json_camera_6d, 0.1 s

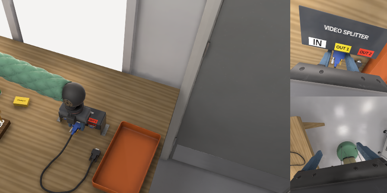R -234 533 843, -10 60 79, -17 78 -61, 110. L -278 118 1368, -10 60 79, 95 29 -10, 42. Camera 1252, 10 -60 -80
{"right": {"position": [-0.234, 0.533, 0.843], "rotation": [0.981, 0.195, -0.019, -0.166, 0.778, -0.607], "gripper": 0.110}, "left": {"position": [-0.278, 0.118, 1.368], "rotation": [0.289, -0.745, 0.601, 0.952, 0.290, -0.098], "gripper": 0.042}}

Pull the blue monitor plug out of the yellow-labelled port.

{"right": {"position": [-0.234, 0.533, 0.843], "rotation": [0.981, 0.195, -0.020, -0.167, 0.777, -0.607], "gripper": 0.110}, "left": {"position": [-0.278, 0.117, 1.367], "rotation": [0.289, -0.744, 0.602, 0.952, 0.291, -0.097], "gripper": 0.002}}
